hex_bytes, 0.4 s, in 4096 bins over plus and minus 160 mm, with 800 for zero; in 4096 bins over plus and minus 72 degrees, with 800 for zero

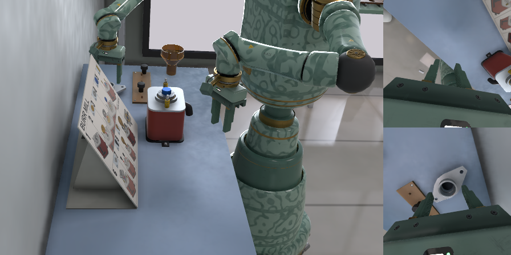R -227 830 1587, 0 100 -1, -99 0 17, 69. L 135 693 1119, 0 100 0, -61 0 79, 37. Base. Camera 1677, 4 54 84, 100 -8 0

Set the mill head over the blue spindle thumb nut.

7F680B9017F77F48005FB800800800800800800A9D800800800
